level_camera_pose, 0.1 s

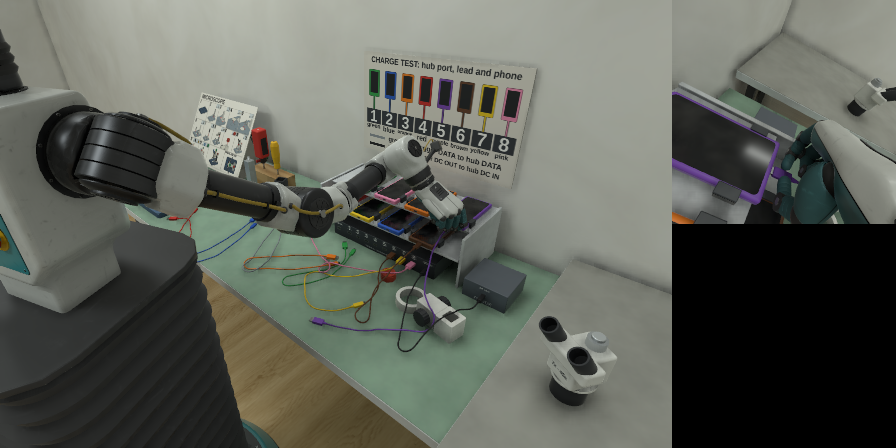R 258 547 844, 15 98 13, 70 -1 -72, 1, tips 15 35 107, 18 57 109, 7 45 63, -10 43 55, -22 42 50. Base. Camera 1442, -2 52 85, 100 4 0
R565637461515598513570499428001t500500500i500500500m500500500r500500500l500500500 B500500500

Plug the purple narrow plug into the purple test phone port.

R565637461515598513570499428000t501502499i501498499m500501499r499500500
